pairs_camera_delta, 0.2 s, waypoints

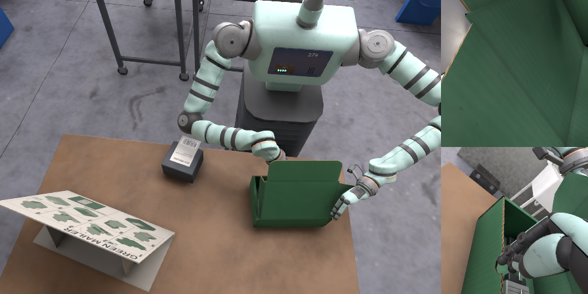R 240 107 1043, 8 56 82, 92 28 -28, 0, tips 12 45 101, 19 38 104, 3 40 105. L 353 209 923, -44 81 39, 64 -2 77, 0, tips 10 -38 103, 19 -39 105, 2 -44 106. Base. Camera 1023, 4 -51 -86

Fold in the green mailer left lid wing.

R: position x=+1 y=+0 z=+1 rotation rx=-0.1 ry=+0.2 rz=-0.1 grip=+1 thumb thumb_x=-2 thumb_y=-5 thumb_z=+1 index index_x=+2 index_y=+4 index_z=+2 middle middle_x=+0 middle_y=+1 middle_z=+1 | L: position x=+3 y=-7 z=+5 rotation rx=-0.1 ry=-0.3 rz=-0.5 thumb thumb_x=+1 thumb_y=+0 thumb_z=+0 index index_x=+1 index_y=-3 index_z=+1 middle middle_x=+1 middle_y=+3 middle_z=-2 | base forward=+0 left=+0 turn_left=+0.0
